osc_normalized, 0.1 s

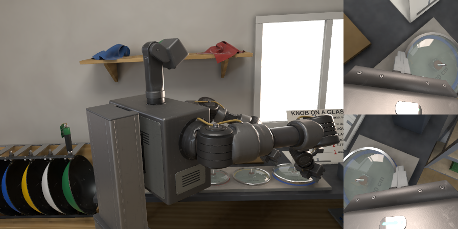R 750 -211 844, 64 -4 -77, -5 -100 1, 0. L 757 6 845, 64 -1 -77, -3 -100 -1, 0. Base. Camera -458 -795 1497, 56 78 -26, 80 -59 -5

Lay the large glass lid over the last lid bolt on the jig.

[-0.001, 0.000, -0.013, 0.000, 0.000, 0.000, 1.00, 0.000, 0.000, -0.014, 0.000, 0.000, 0.000, 0.99, 0.000, 0.000, 0.000]
